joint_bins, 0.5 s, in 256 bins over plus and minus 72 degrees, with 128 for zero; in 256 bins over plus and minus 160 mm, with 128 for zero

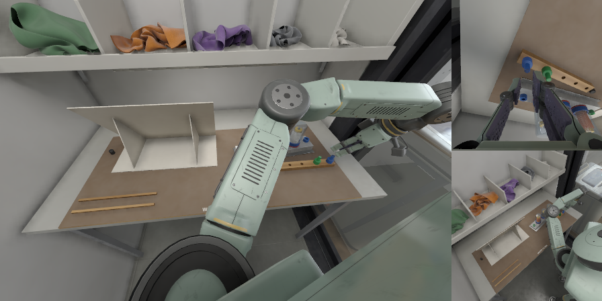R joints 44 112 98 75 85 102 55, 405 -576 907, 38 7 -92, -17 99 0, 20. Torso joints 578. Base. Head -24 47. Camera 229 -33 1307, 62 -28 -73, -41 -91 0

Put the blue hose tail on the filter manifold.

128 123 131 131 131 124 125 43 128 128 128 128 128 128
